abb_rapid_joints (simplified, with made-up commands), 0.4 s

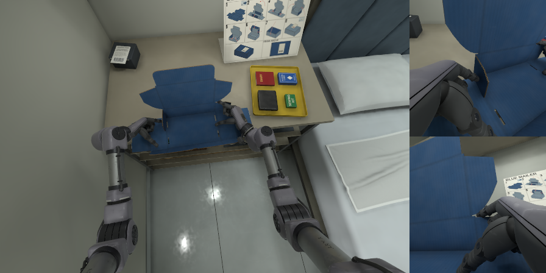R joints 11 7 74 101 -33 -52, 603 -130 843, 46 76 -45, 82 -17 55, 66, tips 18 -7 124, 26 106 124, 5 44 74, -11 40 66, -27 37 60. L joints 17 5 86 44 -73 3, 548 153 840, -19 -62 -76, -98 19 9, 71, tips 15 12 123, 26 -105 125, 5 -44 74, -11 -40 66, -27 -37 60. Torso joints 489. Base. Head -9 69. Camera 215 -8 1576, 36 -5 -93, -15 -99 0
T_ROB_R: MoveAbsJ [10.6,6.8,74.5,101.2,-32.6,-52.0], v10, fine, tool0;
T_ROB_R: g_MoveTo 66.4;
T_ROB_R: Set_thumb [17.6,-6.7,123.9];
T_ROB_R: Set_index [26.0,106.0,124.2];
T_ROB_R: Set_middle [5.0,43.6,73.9];
T_ROB_R: Set_ring [-11.3,39.7,66.2];
T_ROB_R: Set_little [-27.0,37.2,59.7];
T_ROB_L: MoveAbsJ [16.5,4.8,85.8,44.2,-73.5,2.6], v10, fine, tool0;
T_ROB_L: g_MoveTo 71.4;
T_ROB_L: Set_thumb [15.4,12.3,123.0];
T_ROB_L: Set_index [25.8,-104.7,124.7];
T_ROB_L: Set_middle [5.0,-43.7,74.1];
T_ROB_L: Set_ring [-11.3,-40.4,66.2];
T_ROB_L: Set_little [-26.9,-37.1,59.9];
Set_torso [488.8];
Set_base [0.0,0.0,0.0];
Set_head [-8.6,68.8];

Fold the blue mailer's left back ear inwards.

T_ROB_R: MoveAbsJ [10.7,7.2,73.2,104.8,-33.3,-57.4], v40, fine, tool0;
T_ROB_R: g_MoveTo 75.2;
T_ROB_R: Set_thumb [0.5,-14.4,118.9];
T_ROB_R: Set_index [27.1,112.4,120.6];
T_ROB_R: Set_ring [-11.0,39.8,66.2];
T_ROB_R: Set_little [-26.5,37.3,59.6];
T_ROB_L: MoveAbsJ [17.0,-1.2,79.7,48.5,-62.6,-6.9], v200, fine, tool0;
T_ROB_L: g_MoveTo 72.4;
T_ROB_L: Set_thumb [15.4,11.7,123.5];
T_ROB_L: Set_index [26.6,-106.7,124.3];
T_ROB_L: Set_middle [5.0,-43.2,74.7];
T_ROB_L: Set_ring [-11.1,-40.4,66.1];
T_ROB_L: Set_little [-26.9,-36.9,60.2];
Set_base [0.1,-0.1,0.0];
Set_head [-8.5,68.8];
